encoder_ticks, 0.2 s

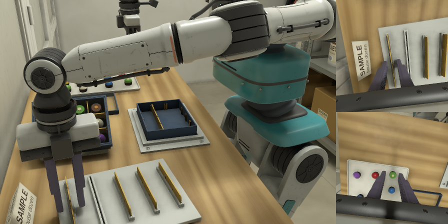R joints 107 82 -105 131 94 -91 57, 323 -334 87, 0 0 -100, 14 99 0, 37. L joints 95 23 -113 45 -72 79 -71, 627 263 32, 0 0 -100, -100 1 0, 28. Torso joints 365. Base. Camera 647 807 475, -33 -83 -45, -93 37 0
3271,2981,856,3539,3112,1018,2696,37,3125,2306,765,2561,1228,2942,1240,28,365,0,0,2048

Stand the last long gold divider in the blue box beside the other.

3271,2981,856,3539,3112,1018,2696,37,3124,2306,766,2561,1228,2942,1236,28,365,0,0,2048
